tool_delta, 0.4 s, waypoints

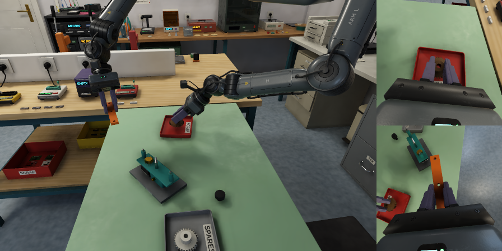R -271 384 701, 25 76 -60, -92 0 -39, 23. L -54 483 804, -72 69 9, 12 0 99, 23. Base. Camera 1401, -1 54 84, 100 1 0

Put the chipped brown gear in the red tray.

R500500500500500500477 L484500515500500500477 B500500500
